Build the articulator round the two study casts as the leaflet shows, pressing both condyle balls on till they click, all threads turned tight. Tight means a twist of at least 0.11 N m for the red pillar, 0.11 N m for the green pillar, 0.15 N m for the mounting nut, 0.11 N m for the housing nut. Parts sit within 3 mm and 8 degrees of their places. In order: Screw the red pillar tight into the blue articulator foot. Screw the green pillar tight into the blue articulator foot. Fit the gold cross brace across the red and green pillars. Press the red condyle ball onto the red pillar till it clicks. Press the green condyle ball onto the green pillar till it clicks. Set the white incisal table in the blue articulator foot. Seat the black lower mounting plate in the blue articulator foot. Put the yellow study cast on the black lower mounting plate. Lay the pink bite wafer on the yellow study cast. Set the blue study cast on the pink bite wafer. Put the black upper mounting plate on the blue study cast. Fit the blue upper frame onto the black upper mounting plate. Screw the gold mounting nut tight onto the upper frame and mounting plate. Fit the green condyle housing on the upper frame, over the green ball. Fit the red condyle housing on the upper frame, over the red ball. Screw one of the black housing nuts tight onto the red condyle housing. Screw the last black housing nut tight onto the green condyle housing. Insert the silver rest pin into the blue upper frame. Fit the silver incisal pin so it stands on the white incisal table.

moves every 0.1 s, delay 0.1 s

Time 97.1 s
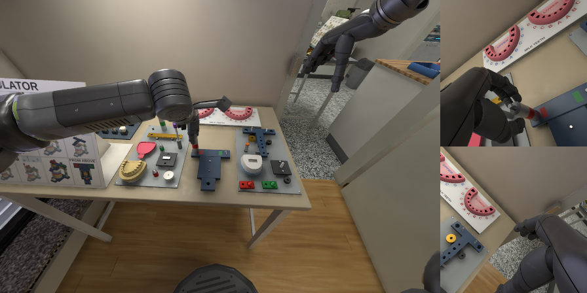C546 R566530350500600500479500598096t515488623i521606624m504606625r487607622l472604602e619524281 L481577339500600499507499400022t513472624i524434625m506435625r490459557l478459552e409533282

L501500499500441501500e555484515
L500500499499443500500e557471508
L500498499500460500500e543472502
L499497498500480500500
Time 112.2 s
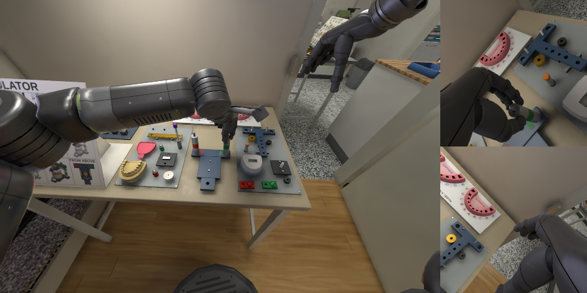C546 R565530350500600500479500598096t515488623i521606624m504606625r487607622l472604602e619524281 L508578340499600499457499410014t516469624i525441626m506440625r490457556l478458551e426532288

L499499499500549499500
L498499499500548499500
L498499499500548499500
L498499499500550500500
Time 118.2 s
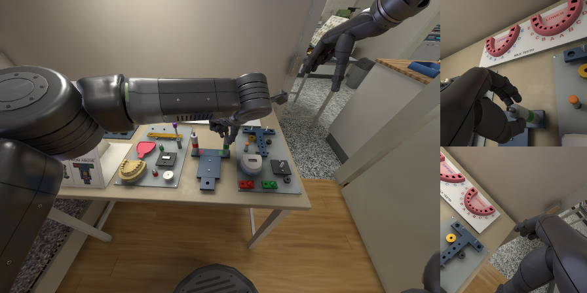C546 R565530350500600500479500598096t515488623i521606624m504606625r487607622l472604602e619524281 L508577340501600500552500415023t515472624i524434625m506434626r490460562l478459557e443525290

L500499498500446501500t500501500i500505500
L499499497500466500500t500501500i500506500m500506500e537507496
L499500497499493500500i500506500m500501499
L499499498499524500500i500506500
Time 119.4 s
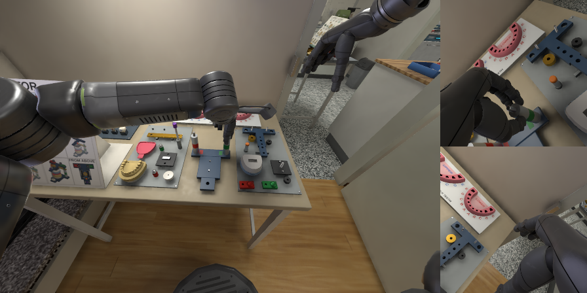C546 R565530350500600500479500598096t515488623i521606624m504606625r487607622l472604602e619524280 L508578340499600500472499404014t516470624i525441626m506441626r490460562l479461555e429528288

L498499498500550499500r500499497l500500498e481520498
L498499499500548499500
L498499499499547500500
L497499499499549500500m499509496r500499498l500499498
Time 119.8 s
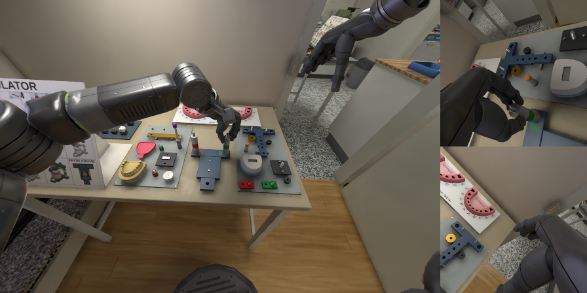C546 R565530349500600500479500598096t515488623i521606624m504606625r487607622l472604602e619524280 L508578340499600500418500443014t516470624i525440626m507440626r490459559l479460553e420536287

L497499500499552500500
L497499500499551499500
L498499499499536499500t499489496r499499499l500499499
L498499499499516499500
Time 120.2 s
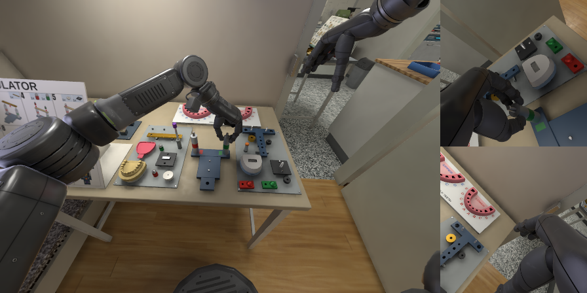C546 R565530350500600500479500598096t515488623i521606624m504606625r487607622l472604602e619524281 L508578340500600501400500507014t516470624i525440626m506441626r490458557l479459551e429545291

hold
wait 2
L499499499500500500500
hold
hold
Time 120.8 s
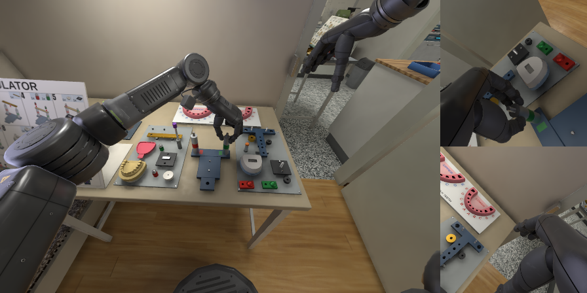C546 R565530350500600500479500598096t515488623i521606624m504606625r487607622l472604602e619524281 L508578340501600501401501515014t515470624i525441626m506441626r490458556l478458551e433546291

hold
L499499499500500500500
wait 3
L498499499500499500500t499490498i498506498m500506498
L497498500499498501500t500497499i499502499m500502499
L496498500499498501500t500501500i500499500m500499500
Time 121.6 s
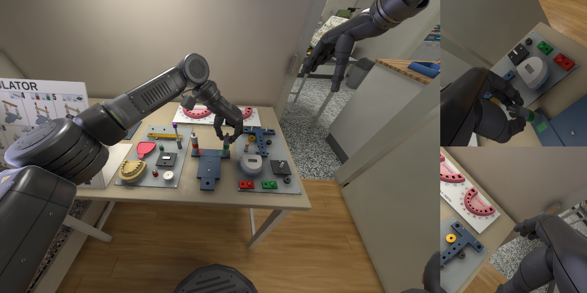C546 R565530350500600500479500598096t515488623i521606624m504606625r487607622l472604602e619524281 L508578340501600501401501514014t515471624i524441626m506441626r490458556l478458551e433546291

L497499499500495501500t500502500i500499500
L497499499500479500500t500503500i500499500m500499500
L498499499500460500500t500503500i500499499m500499499e468487492
L498499498500451500500i500498499m500498499
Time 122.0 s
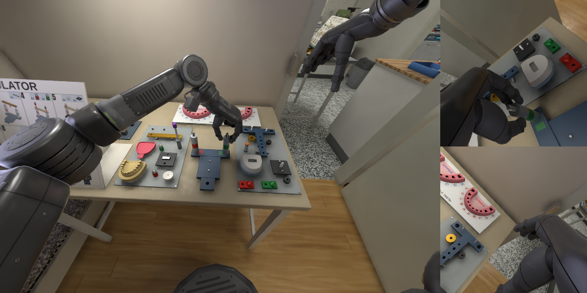C546 R565530350500600500479500598096t515488623i521606624m504606625r487607622l472604602e619524281 L508578340500600500400500495019t515473624i525438626m506438626r490458556l478458551e430545291

L499498497500450500500t501500500m500498499
L500499497500452499500t500498500e489470493
L501499498501452499500
L500499498501452499500e510486501
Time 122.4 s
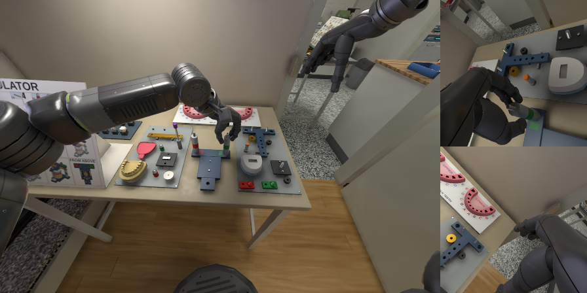C546 R566530350500600500479500598096t515488623i521606624m504606625r487607622l472604602e619524281 L508578340499600500425499434022t516473624i525436625m506436625r490458556l478458551e420536288

L500498498500449500500
L500498499500444499500r500500501l500500501
L501498499500441500500
L501498499500439500500i500499500m500499500l500501501
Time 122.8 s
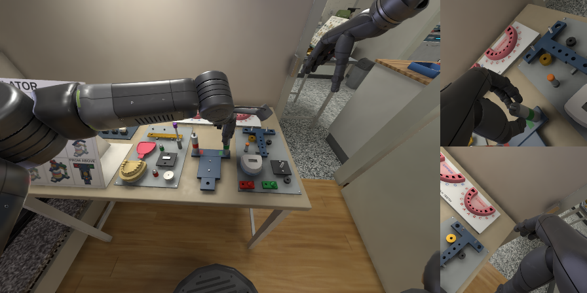C546 R566530350500600500479500598096t515488623i521606624m504606625r487607622l472604602e619524281 L508578340500600500486500401021t515472624i525436625m506436625r490458557l478458551e427529288

L501499498500440501500i499498500m500498500r500500503l501502503
L500499499500440501500i499502500m500501500r500502509l501502508
L500499498500440501500t500496500i499505500m500505500e562503498
L500499498499441500500m500505500
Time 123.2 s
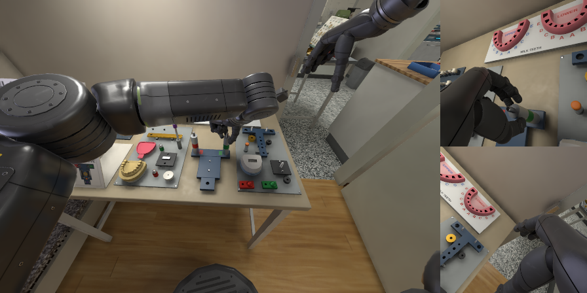C546 R565530350500600500479500598096t515488623i521606624m504606625r487607622l472604602e619524281 L508578340500600500554500416022t515472624i524435625m506435625r490459560l478461555e447527290

L500498497499457500500t500501500i500506500m500505500
Li500506500m501500500
L499500497500513500500t500498500i500502500m500503499
L499500497500540500500t501491498i499503498m500505497r500500498l500500498
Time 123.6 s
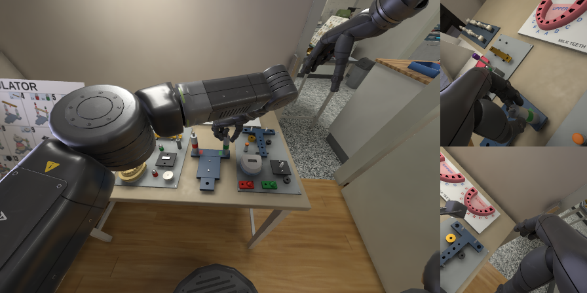C546 R565530350500600500479500598096t515488623i521606624m504606625r487607622l472604602e618524281 L508577340500600500591500458017t515472624i524441626m506438626r490460566l479461560e463530289

L499500497500556500500t501486497i498505497m500507497r500500497l501500497e449491504
L499499497500560500500i498506497
L499499498500560500500t500487496i499508497r500500497l501499497e444498498
L499499498499560500500i499508497m499507497r500500497
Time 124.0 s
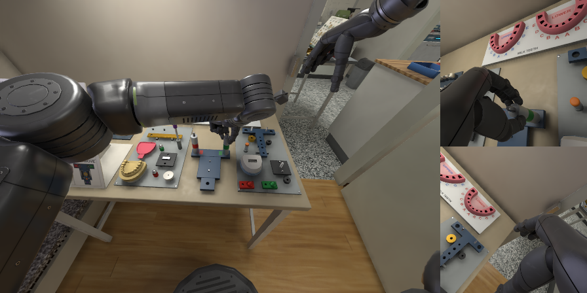C546 R565530350500600500479500598096t515488623i521606624m504606625r487607622l472604602e619524281 L508578340500600500540500408014t516469624i524440625m507439625r490460563l479461557e445527290

L499499498499561500500t499488496l500500498
L498499498500560499500r500500497l500500498e456519495
L498499498500556499500e465515494
L498499499500553499500r500499497l500499498
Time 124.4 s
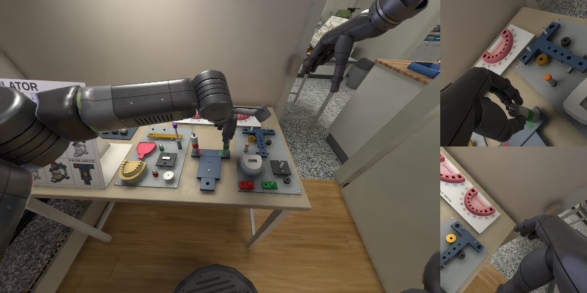C546 R565531350500600500479500598096t515488623i521606624m504606625r487607622l472604602e619524281 L508578340499600500461499408014t516468624i524440625m506439625r490460560l479460554e426531288

L498499499500550499500
L498499500500549499500
L498499500500548499500t498489497r500499498l500499498
L498499500499550500500
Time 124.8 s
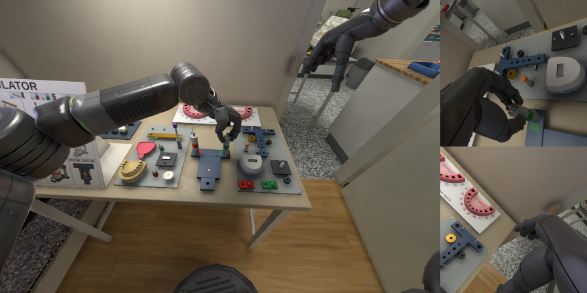C546 R565530350500600500479500598096t515488623i521606624m504606625r487607622l472604602e619524281 L508578340499600500416499446014t516468624i524440625m506439625r490459558l478459553e421539288

L498499500499552500500m500506498
L498499500499542499500t499495499i499504499m500503499l500500501e535506508
Lt501500500i500499500m500501500r500500501
Lt500501500m500499500
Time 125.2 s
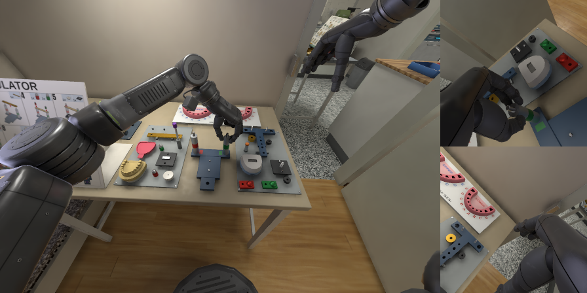C546 R565530350500600500479500598096t515488623i521606624m504606625r487607622l472604602e619524281 L508578340500600500401500511015t516469624i524439625m506439625r490459556l478458551e431545291

Lt500501500i500498500m500498500
L499499499500487500500t499502500i500499500m500498500
L499499499500467500500e473492494
L499498498500453500500t500500499
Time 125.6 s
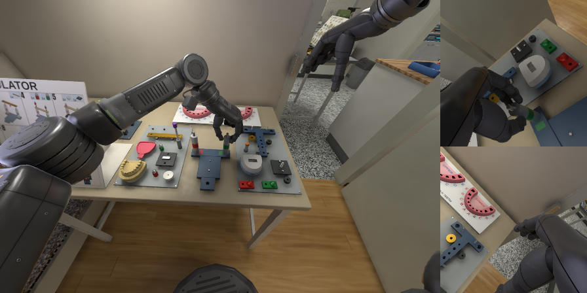C546 R565530350500600500479500598096t515488623i521606624m504606625r487607622l472604602e619524281 L508578340500600500400500502019t516471624i525437626m506436625r490459557l478458552e431545291

L499498497500450499500e474473491
L500498497500451499500i499500499
L500499498500452499500i499501499
L500499499500452500500e507481499
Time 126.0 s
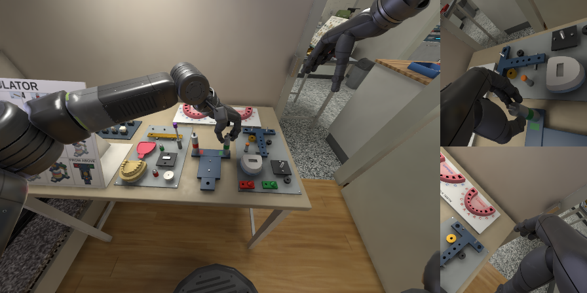C546 R566530350500600500479500598096t515488623i521606624m504606625r487607622l472604602e619524281 L508578340499600500420499440019t516470623i524436625m506436626r490459557l478458552e420536288

L500499499500450500500t500500501e516491503
L500498499500446500500
L501497499501442500500
L501498499501440500500i500501500
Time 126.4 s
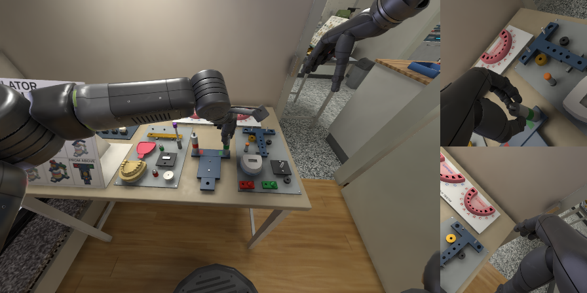C546 R566530350500600500479500598096t515488623i521606624m504606625r487607622l472604602e619524281 L508578340500600499468499405019t516470624i524436625m506436626r490459557l478458552e425530288

L500499499500440500500e554490504
L500499499500440500500
L500498499500440501500t499501500i500503500m501506499r500501509l501503507
L500498499500440501500i500504500
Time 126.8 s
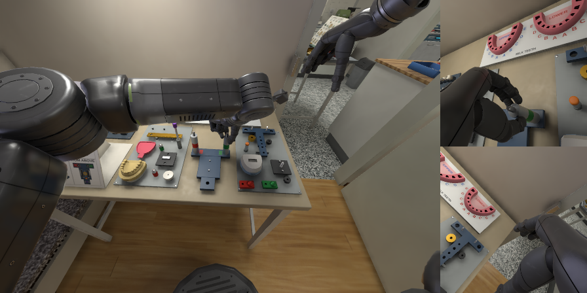C546 R565530350500600500479500598096t515488623i521606624m504606625r487607622l472604602e619524281 L508578340501600500555500417019t516471624i524437625m506436626r490459558l478459552e444525290

L500499498499450500500m500505500e553510495
L500500497499470500500i500504500m500499500
L500500497499499500500i500504500
L499500497499530500500t500498500i499500500m500503499
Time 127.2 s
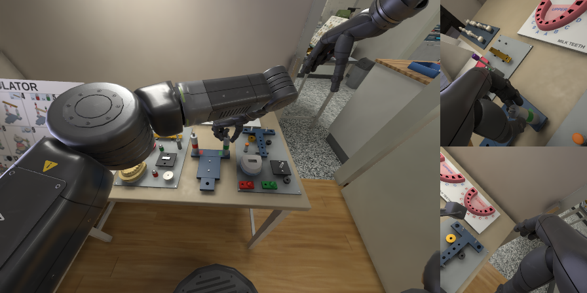C546 R565530350500600500479500598096t515488623i521606624m504606625r487607622l472604602e619524281 L508578340500600501591500458017t515472624i524441625m506438626r490460566l479461559e463529289

L499499497499550500500t501492499i499502499m500507498r500500498l500499499e454490504
L499499497500558500500t501487497i498505498m499509497r500500497l501500497
L499499497500560500500t501486496i499508497l501499497e444498500
L499499498500561499500t500486496i499509497m500508497r500500497
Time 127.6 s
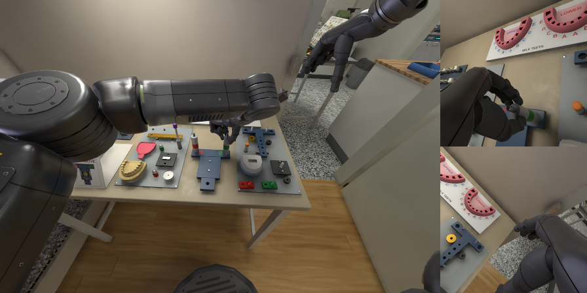C546 R565530350500600500479500598096t515488623i521606624m504606625r487607622l472604602e619524281 L508578340499600500547500412015t516470624i524440626m506440626r490460564l479461557e448526290

L499499498499560499500t499487496r500500497l501499498e447510496
L499499498500558499500i498509497l500500498
L499499498500556500500r500500497l500500498e465514495
L498499498500553499500
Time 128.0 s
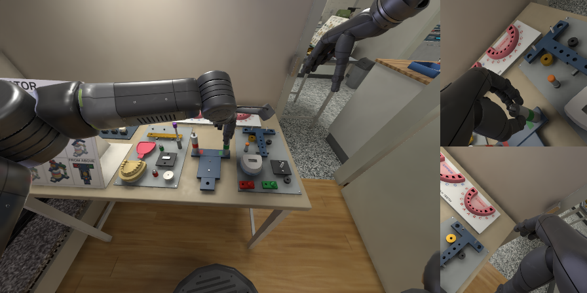C546 R565530350500600500479500598096t515488623i521606624m504606625r487607622l472604602e619524280 L508578340499600500469500405014t516469624i524440625m507439626r490460561l479460555e428529288

L498499498499550499500m499509496r500499497l500499498
L498499499499548499500
L498499499499548499500e506525505
L498499499499549499500r500499498l500499498
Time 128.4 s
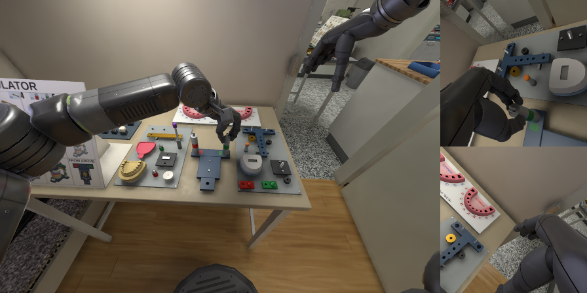C546 R566530349500600500479500598096t515488623i521606624m504606625r487607622l472604602e619524280 L508578340499600500416499446014t516469624i524440625m506440626r490459558l479459553e420537287

L498499500499551500500
L498499500499549500500
L498499499499533499500r499499499
L498499499499514499500
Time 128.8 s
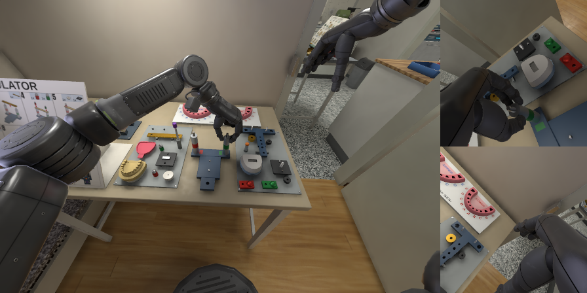C546 R565530350500600500479500598096t515488623i521606624m504606625r487607622l472604602e619524281 L508578340499600500400499508014t516469624i524440625m506440626r490458556l478459551e430545291

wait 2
Lt499488497
Lt499494499i499504499m500504499
L498499499500499500500t500501500i500499500m500499500
L498499499500498500500
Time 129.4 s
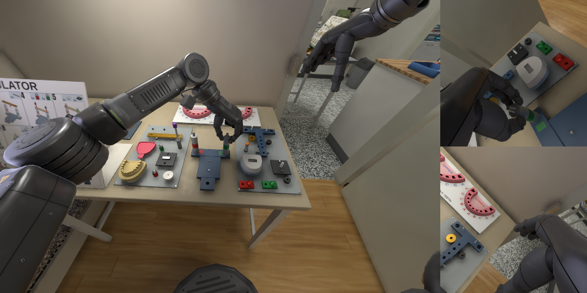C546 R565530350500600500479500598096t515488623i521606624m504606625r487607622l472604602e619524281 L508578340500600500401500514015t516469624i524440626m506439626r490458556l478458551e433545291

L498499499499495500500t500502500i500498500m500498500
L498499499499478500500t500502500i500498500m500498500e482494496
L499499499500460501500t500503500i500498500e469483492
L499498498500450500500t500501500
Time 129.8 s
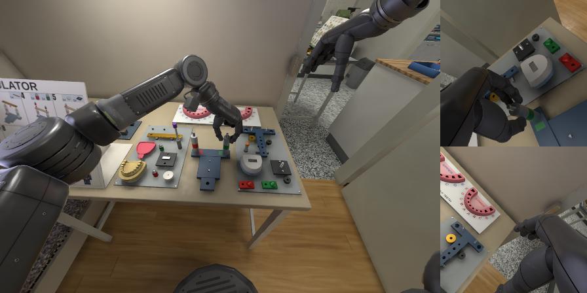C546 R565530350500600500479500598096t515488623i521606624m504606625r487607622l472604602e619524280 L508578340499600500400499495020t516471624i524436626m506436626r490458556l478458551e430545291

L500498497500451499500i499499499e477471490
L500498498500452499500
L500499498500452500500t500499500
L500499498500452500500i500501500e509486500
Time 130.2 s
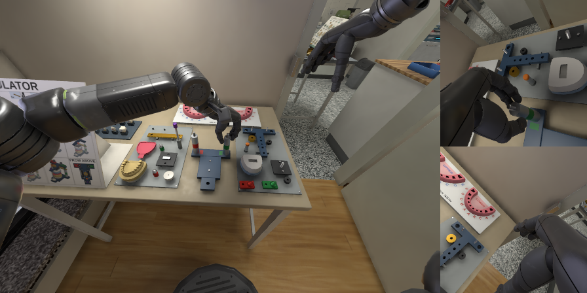C546 R566530350500600500479500598096t515488623i521606624m504606625r487607622l472604602e619524281 L508578340499600500424499435022t516472624i524435625m506436626r490458556l478458551e420534287

L501499498500448499500
L501498499501444499500
L500498499501442500500
L500498499500440500500i500498500m500498499r500501502l500501501e551499508
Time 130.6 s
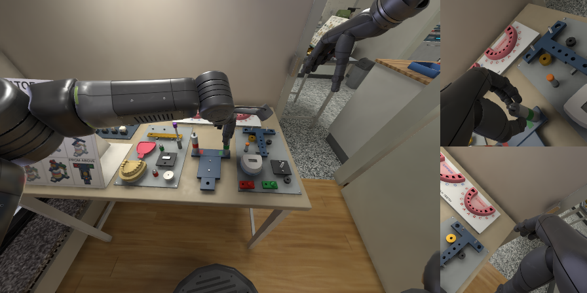C546 R566530350500600500479500598096t515488623i521606624m504606625r487607622l472604602e619524281 L508578340500600500485500401021t516472624i524436625m506436626r490458556l478458551e427527288

L500499499500440501500i500498500r500501504l500501504
L500499499499440501500t499499500i500501500m500503499r500502510l501502509
L500499498499439501500t499495500i500504500m500505500e562503498
L500499498499440500500t499500500
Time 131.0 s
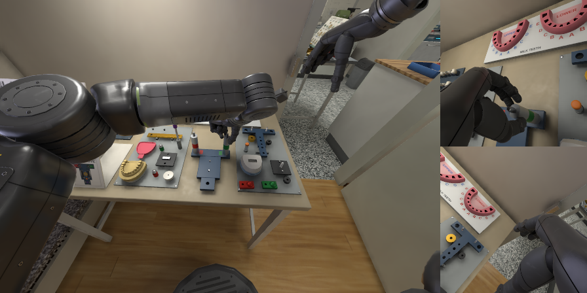C546 R565530350500600500479500598096t515488623i521606624m504606625r487607622l472604602e619524281 L508578340500600500553500415022t516472624i524434625m506435625r490459561l478460555e446527290

L500498498500457501500i500505500m500505500
L500499497i500505500m500501500
L499500497500513500500i500505500m500500499
L499500497499540500500t501498500i500501500m500503499e464492504
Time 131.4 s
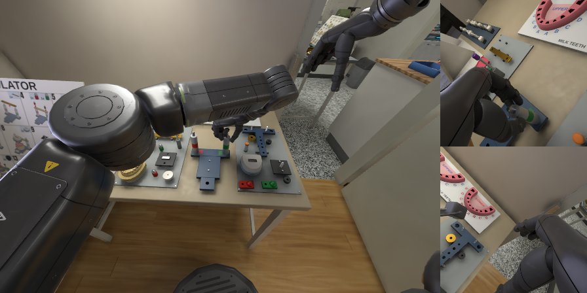C547 R565530350500600500479500598096t515488623i521606624m504606625r487607622l472604602e618524281 L508577340500600500590501457018t514472624i524440626m506438626r490460566l479461560e463529289

L499499497499556500500t501492498i499503498m500506498r500500499l500500499
L499499497500560500500t501488497i499505498m500508498r500500497l500500497e444493501
L499499498500559499500t501485496i498508497m499507497l501500497
L499499498500559499500t500487496r500500497e447506497
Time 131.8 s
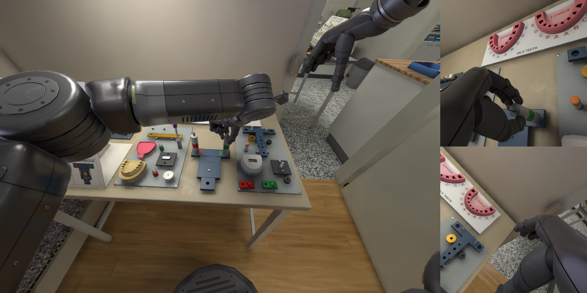C546 R565530350500600500479500598096t515488623i521606624m504606625r487607622l472604602e619524281 L508578340499600500539500408015t516469624i524439626m507440625r490460564l479461558e445526290

L499499498499559499500i498509497r500500497l501499497
L499499498500558499500
L499499498500555499500m500507497r500500497e468515495
L499499499500551499500t499489497r500499497l500500498
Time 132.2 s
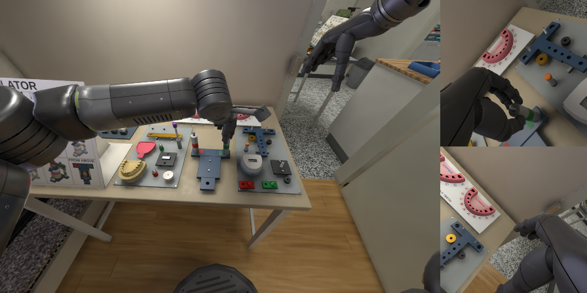C547 R566530349500600500479500598096t515488623i521606624m504606625r487607622l472604602e619524280 L508578339499600500461500408014t516468624i524439626m505440625r490460561l479460555e426531288

L499498499500548499500
L498499499499548499500r500499497l500500498
L498499499499548499500
L498499499499549500500
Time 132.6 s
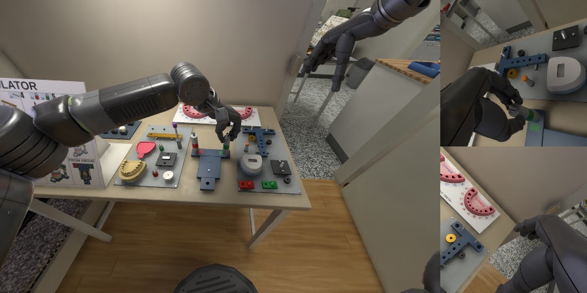C546 R566530349500600500479500598096t515488623i521606624m504606625r487607622l472604602e619524280 L508578340499600500412500452014t515469624i524439626m505440625r490459558l479460553e420538288

L498499500499552500500r500499498l500499499
L499499499499543499500t500494499i499504499m500504499r500499499e536507508
L499499499499524499500t499500500i500501500m500501500r500500501l500500501
Lt500501500i500499500m500499500r500501501l500501501
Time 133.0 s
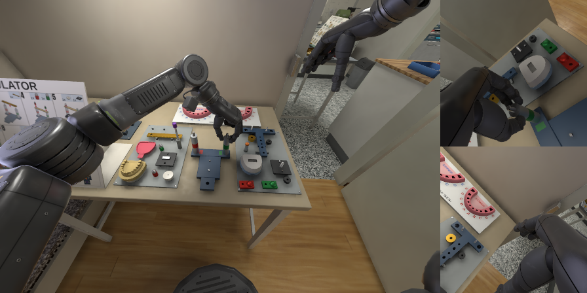C546 R565530350500600500479500598096t515488623i521606624m504606625r487607622l472604602e619524280 L508578340500600501401500511015t515469624i524439626m505440625r490458556l478459552e431545291

L498499499t500501500i500498500m500498500
L498499499500488500500t500502500i500498500m500497500
L499499498500468500500t500502500i500498500
L499499498500453500500m500498500
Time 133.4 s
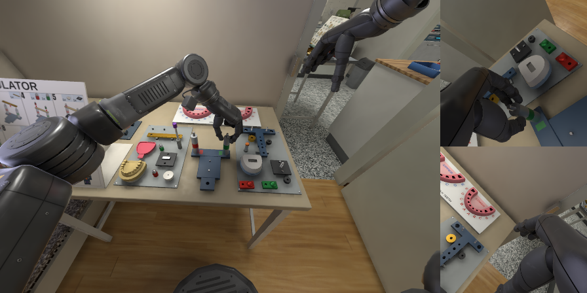C546 R565530350500600500479500598096t515488623i521606624m504606625r487607622l472604602e619524281 L508578340500600500400500509018t515470624i524436626m505438626r490459558l478460553e431545291

L499498497500450500500t500500499i499499499e473479491
L500497498500452499500t500499500
L501498498500453499500
L500499498500453499500i500501500e504483499
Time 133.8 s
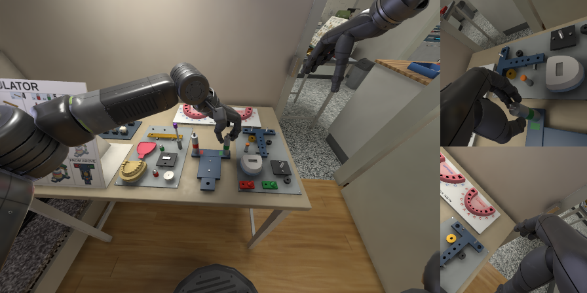C546 R566530350500600500479500598096t515488623i521606624m504606625r487607622l472604602e619524281 L508578340499600500419500441021t515471624i523435625m505436626r490459558l478460553e421538288

L500499498500450500500t500501500i500499500m500499499r500500503l501501502
L500499499500447500500r500500504l501501504
L501498499500444500500m501499500
L501498499500443500500r500500502l500500503
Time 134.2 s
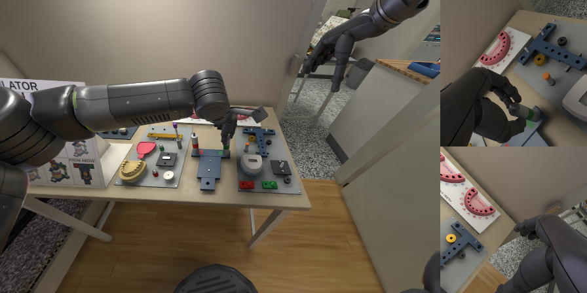C546 R566530350500600500479500598096t515488623i521606624m504606625r487607622l472604602e619524281 L508578339500600499466499406022t515472624i523434625m505435625r490459560l479461554e425531288

L500498499500442500500r500500502l500500503
L499499499500442501500m500501500r500501504l500500503e557494503
L499499499500442501500t500496500i500504500m500505500
L500498499500443501500m500505500r500500503
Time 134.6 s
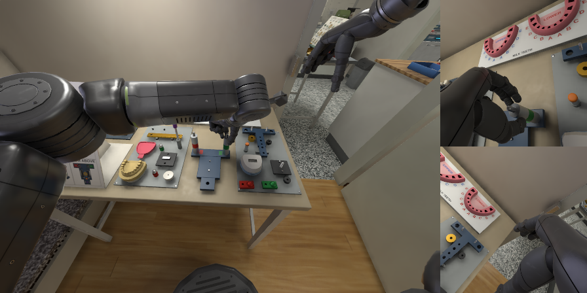C546 R565530350500600500479500598096t515488623i521606624m504606625r487607622l472604602e619524281 L508578340501600500550500413022t515472624i523434625m506435625r490460564l478461559e443527290

L500499498499456500500t500501500i500504500m500505500
L500499497499477500500i500504500m500501500
L499499498500506500500i500504500e496495499
L499500497500533500500i500504500
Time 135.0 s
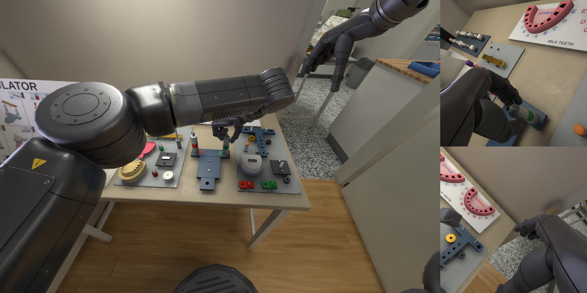C546 R565530350500600500479500598096t515488623i521606624m504606625r487607622l472604602e618524281 L508578340500600500584500446019t515472624i523438625m506438626r490460566l478461559e459529290

L498499497500550500500t500495499i500501499m500504498r500500499
L499499497500557500500t501490498i499503499m500506498r500500497l501500498
L500499498500557500500t501485496i499506497m500508496e448502498
L500499498500557500500r500500497l501500497
